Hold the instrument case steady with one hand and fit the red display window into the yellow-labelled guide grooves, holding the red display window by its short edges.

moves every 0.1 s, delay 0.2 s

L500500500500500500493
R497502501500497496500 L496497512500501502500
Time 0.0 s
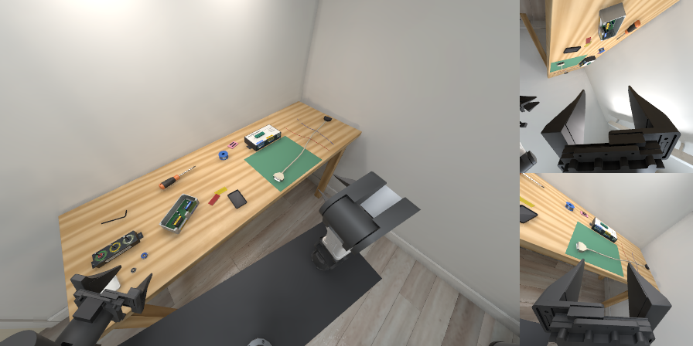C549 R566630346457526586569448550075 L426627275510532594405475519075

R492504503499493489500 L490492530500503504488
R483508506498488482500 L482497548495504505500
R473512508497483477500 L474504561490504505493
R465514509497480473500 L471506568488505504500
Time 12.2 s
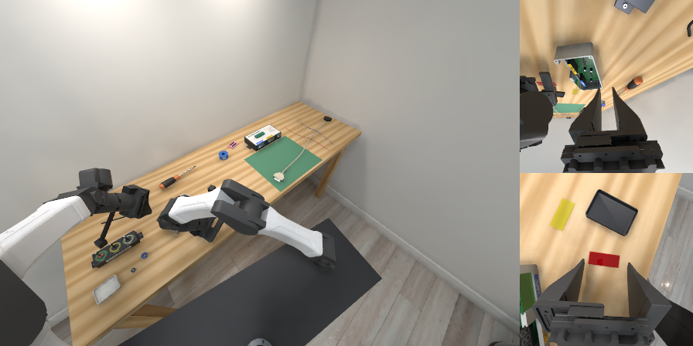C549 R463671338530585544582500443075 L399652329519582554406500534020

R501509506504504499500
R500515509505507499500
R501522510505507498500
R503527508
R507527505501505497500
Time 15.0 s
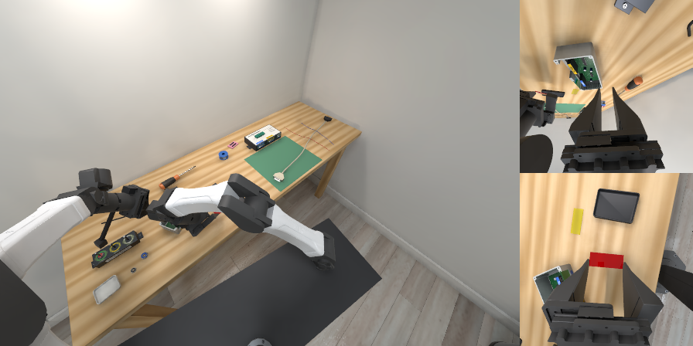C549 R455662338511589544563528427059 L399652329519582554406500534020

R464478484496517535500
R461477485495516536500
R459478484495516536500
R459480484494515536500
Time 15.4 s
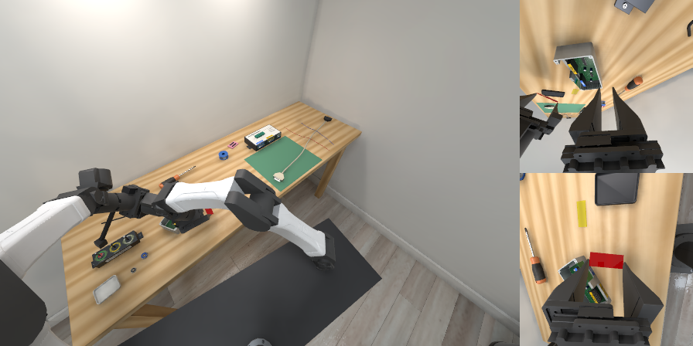C549 R449658335496590542544540419059 L399652329519582554406500534020

R459481484493514536500
R459482484492514536500
R459482485492513537500
R457482485491512538500
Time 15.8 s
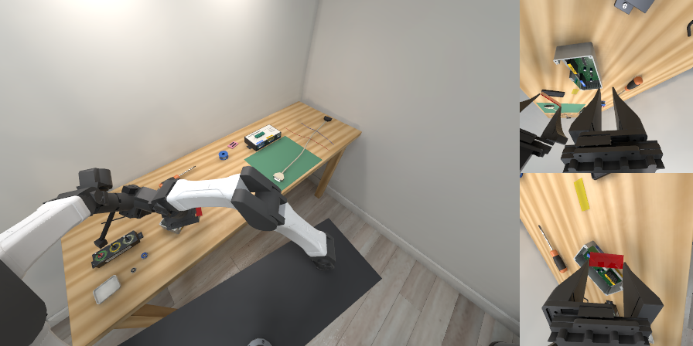C549 R441654333477588542521546414059 L399652329519582554406500534020

R457482486491512538500
R459482490490512538500
R461482494490512538500 L501504502499501499500
R464482496489511539500 L508508513500499499500
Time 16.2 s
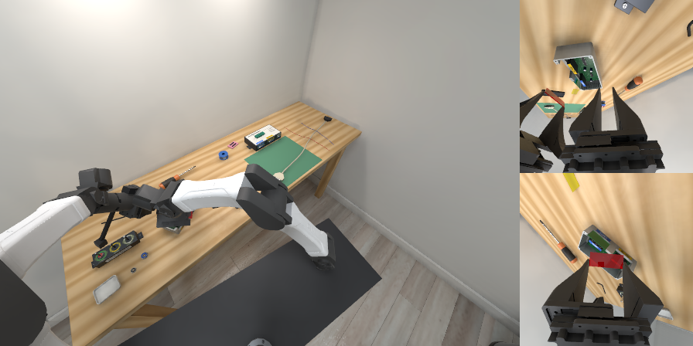C549 R434653330460582541500544410059 L399652329519582554406500534020

R467482496488510539500 L515513524501498500500
R472484495488509537500 L522518531
R477486496489508535500 L525520535
R482488499490507531500 L524519533
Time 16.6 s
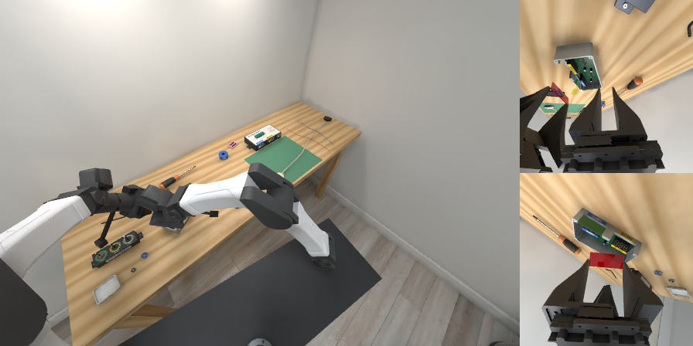C549 R427653329444573539481535408059 L400652330520582554406500534020

R487491500491506527500 L517518526501498500500
R493497500492504521500 L509520515500498500500
R497501501494503515500 L505523506498498500500
R498499501 L503521502497498500500
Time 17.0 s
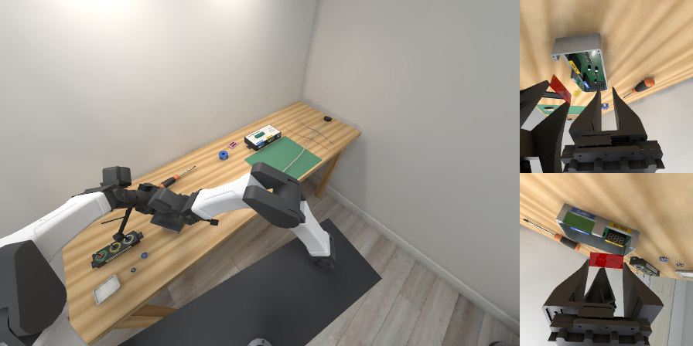C549 R425656327432563538469522408059 L407658336521582553406501535020

L502518500
R496490502498501508500
hold
R497489502
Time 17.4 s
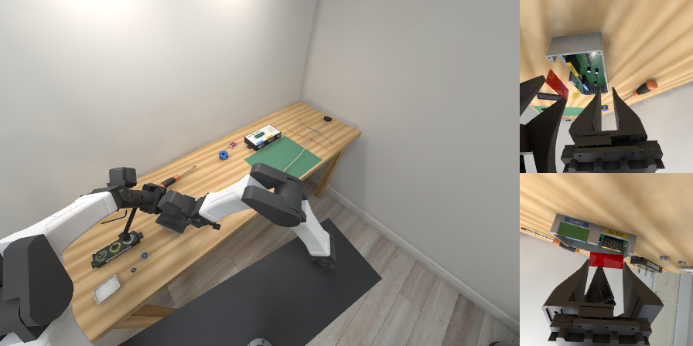C549 R425659327428559537465515407059 L408661337520583552406502534020

R498490502
L502513500
R499491502499500508500 L502521501500499500500
R499492502499500512500 L502531503501499501500
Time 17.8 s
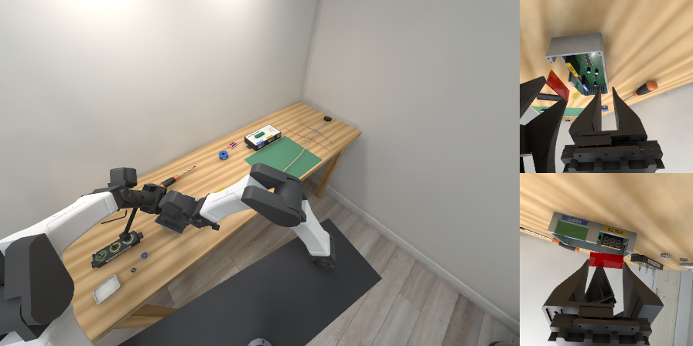C549 R424659327427557536465514407059 L408661337520583552406502534020

R500495502 L502539502
R500496503 L503544500499499500500
R497494503499500509500 L503542498497499500500
R494492502499500507500 L503536497
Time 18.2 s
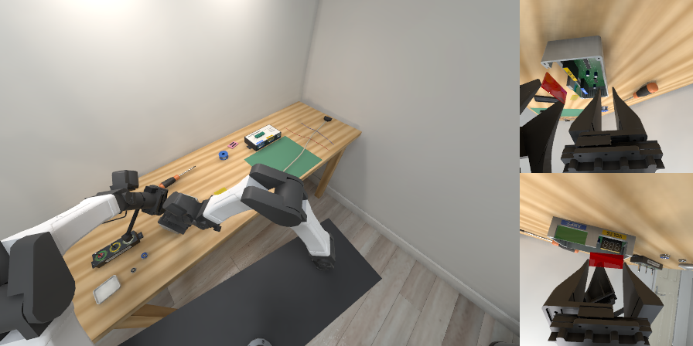C549 R426661327425556536464512407059 L408665338520582553406501533020

R495495502
R497500501 L502519499499500501480
R498502501
R499504502
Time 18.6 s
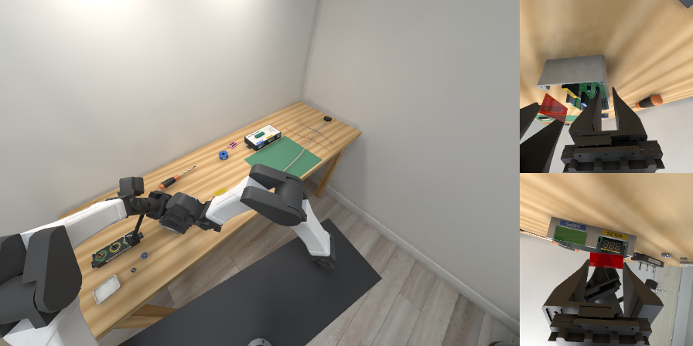C549 R425661327423552536464511407059 L408673337520583552406502533020

R500509502 L503512499
R502515501499500500500
R503518501
R504520501
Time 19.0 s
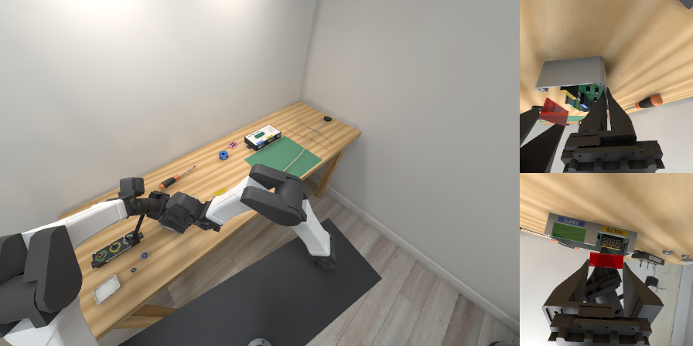C549 R424660327422551536464510407059 L408673337520583552406502533002

R504520501498500498500
hold
hold
hold
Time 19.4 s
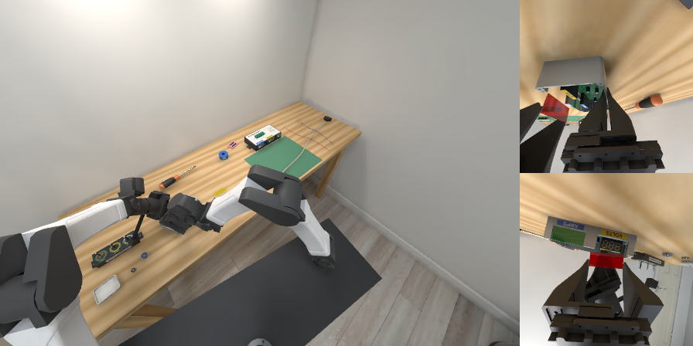C549 R424662327422551536464510407059 L408673337520583552406502533002

R503511501
hold
R502511500499500499500 L503513497498500500500
R500510495500499497500 L502515491495499500500
R497509490501498496500 L502518484492499500500
R497509486501497496500 L502519483
R499508486500497497500
R500504487500497498500
R502500490
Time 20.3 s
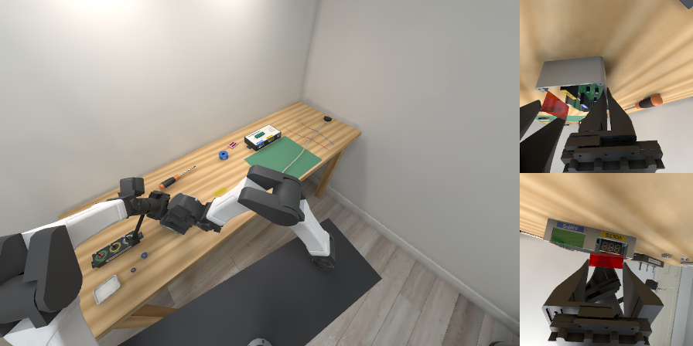C549 R424663326422551535465510407059 L408673337520583552406502533002

R504502490
R507503489499498497500
R508506489
R509507489499497496500
R505506491
R500505493499497498500
R499504493
hold
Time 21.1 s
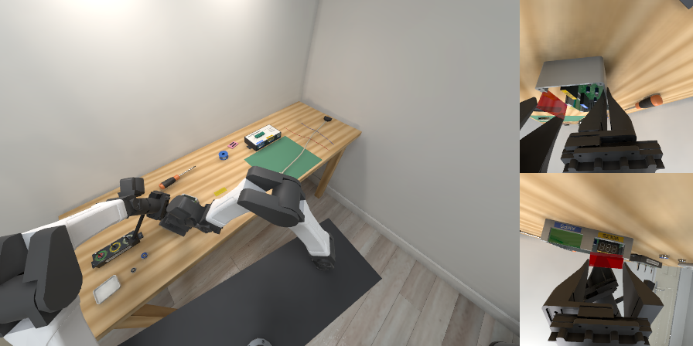C549 R424663325422551535465511407059 L408673337520583552406502533002

hold
R500511491493497498500
R502518489487497498500
R507526490485497497500
R512533492484498496500
R515535495486499495500
R516535498489500494500
R516533498
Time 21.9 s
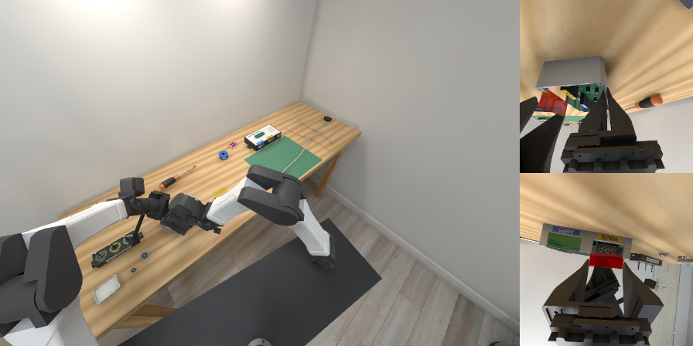C549 R424664326421552532465504406059 L408673337520583552406502533002

R515532498494500493500
R514529497496500494500
R513527497
R512526497
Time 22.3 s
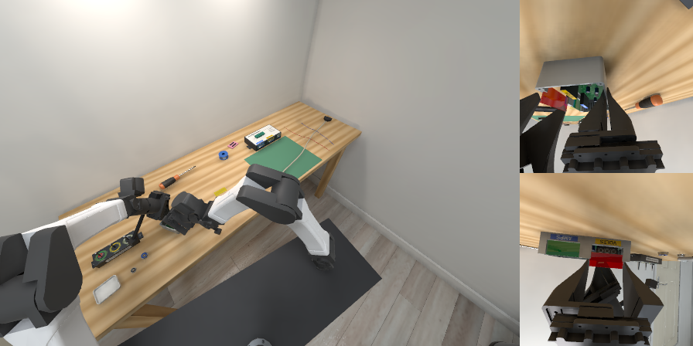C549 R424666326420553529465499406059 L408673337520583552406502533002

R512525497
hold
hold
R506512499499500497510
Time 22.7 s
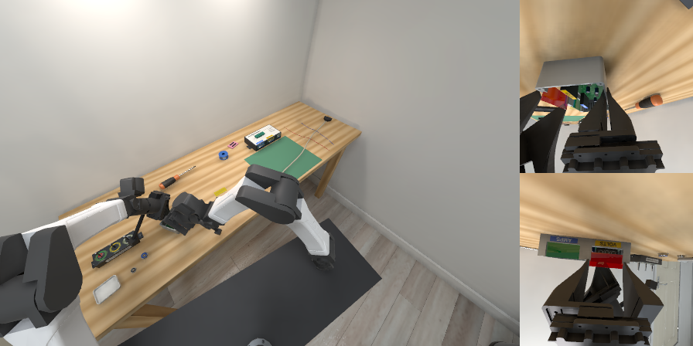C549 R424667326420553529465499406059 L408673337520583552406502533002

R501502500500500499500
R500500500500500500500
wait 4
R502486500500501499500 L502518483492499499518
R505471499
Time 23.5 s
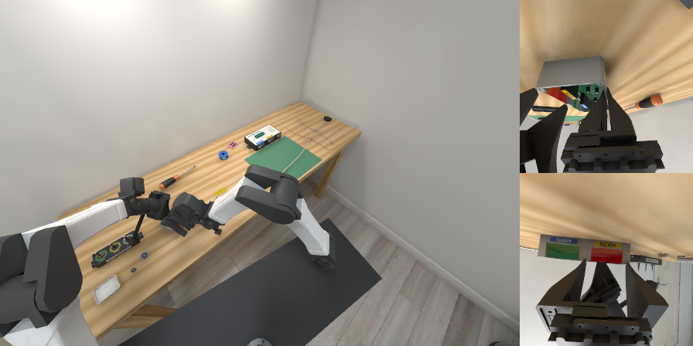C549 R424667326420553530465499406069 L408673337520583552406502533002

R512458495
R519445491500501501500 L503513487493500499500
R523442489501501504500 L505493495496502500500
R528453487501501504500 L506470501500503500500
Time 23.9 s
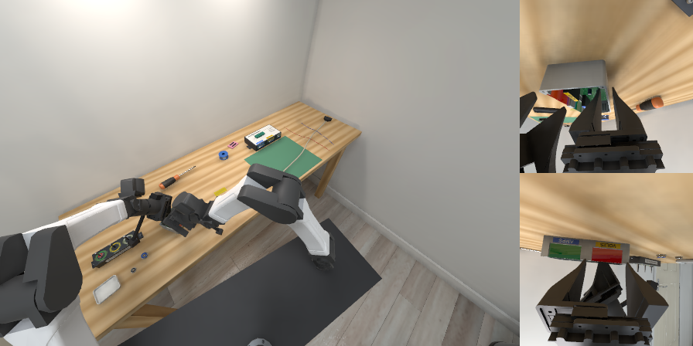C549 R426664326422555529465499406069 L408674336520584551406503533020

R528477487 L500453496502503500500
L492439491505502501500
R517507493499501496500 L486438482506501501500
L483445475506500501500
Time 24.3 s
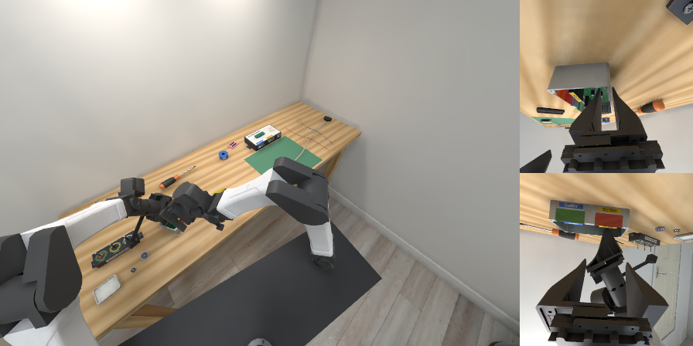C549 R430648324418548530465498406069 L409672334521585547406505533020

L485464475
L491487474
hold
hold
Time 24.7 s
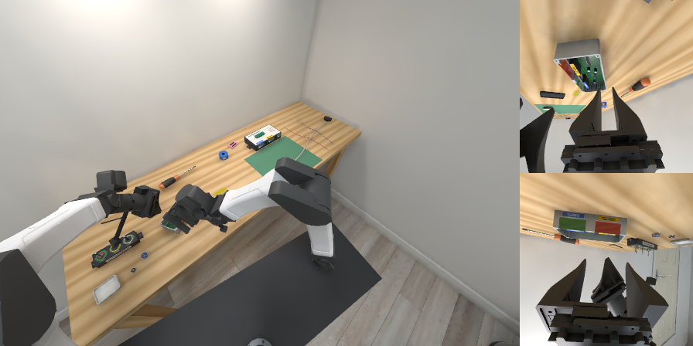C549 R433651323419550530465499406069 L404656331518581555405499532020

hold
hold
hold
hold
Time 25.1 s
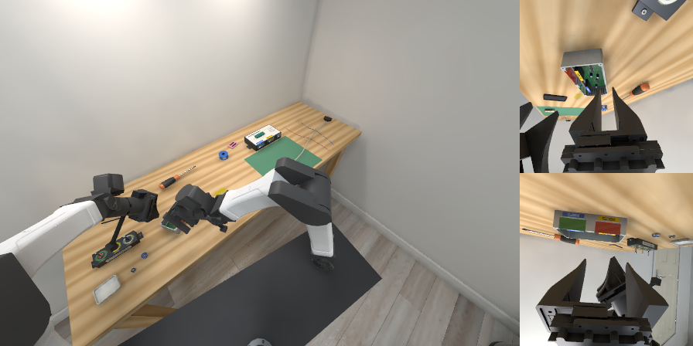C549 R433651323419550530465499406069 L404657328519583553405501532020

hold
hold
hold
hold
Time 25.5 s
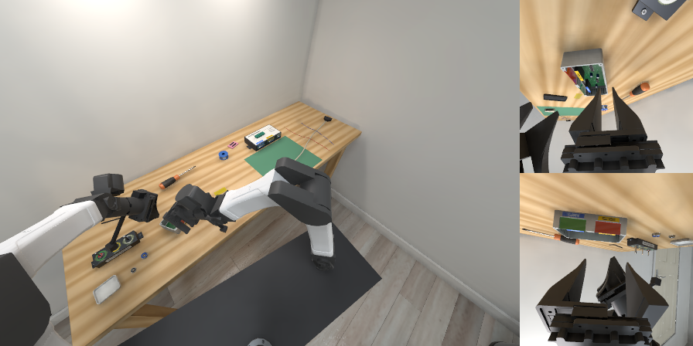C549 R433651323419550530465499406069 L404657328519583553405501532020

hold
hold
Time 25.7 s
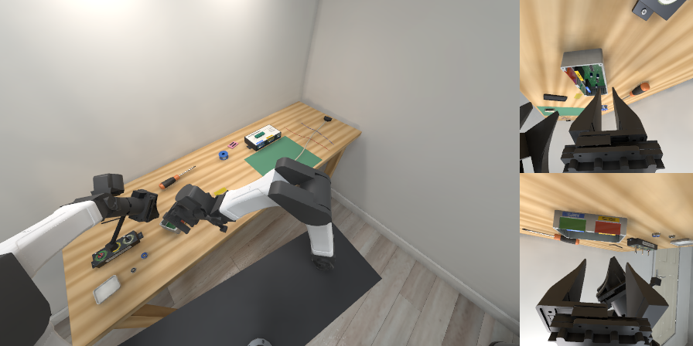C549 R433651323419550530465499406069 L404657328519583553405501532020

hold
hold
hold
hold
L502498495
done
